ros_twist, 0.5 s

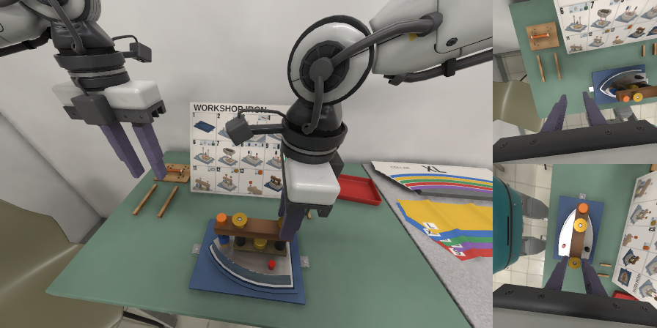R 334 -43 163, 0 0 -100, 100 1 0, 36. L 380 238 221, 0 0 -100, 0 -100 0, 40. Base. Camera 155 10 443, 77 9 -63, 12 -99 0

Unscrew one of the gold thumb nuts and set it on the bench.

right_twist: {linear: {x: 0.000, y: 0.000, z: 0.001}, angular: {x: 0.00, y: 0.00, z: -0.66}}
right_gripper: {position: 0.000}
left_twist: {linear: {x: 0.000, y: 0.000, z: 0.000}, angular: {x: 0.00, y: 0.00, z: 0.00}}
left_gripper: {position: 0.040}
cmd_vel: {linear: {x: 0.000, y: 0.000}, angular: {z: 0.000}}
